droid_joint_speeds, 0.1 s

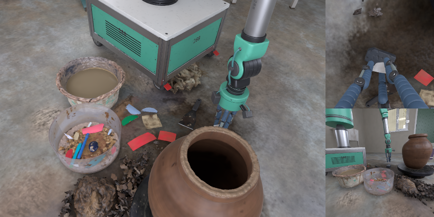R joints 24 94 16 62 -2 4 138, 617 -265 97, 5 -3 -100, 34 -94 4, 31. Torso joints 5. Camera 793 -916 855, -39 54 -74, 73 67 10

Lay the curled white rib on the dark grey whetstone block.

[0.00, -0.01, 0.00, 0.01, 0.03, -0.01, -0.03, 0.81, 0.000]
